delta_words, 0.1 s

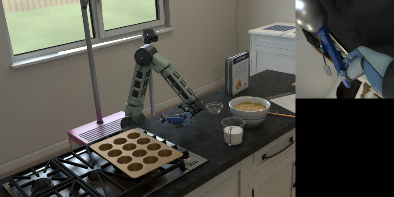R 81 808 1768, -51 -48 -71, -27 88 -40, 18, tips 12 23 104, 17 54 106, 3 54 106, -10 46 102, -23 48 92. Camera 1780, -3 36 93, 100 8 0

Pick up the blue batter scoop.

R down 16 tipaway 0 close 15t500523492i500485495m500490496r500500500l500500500
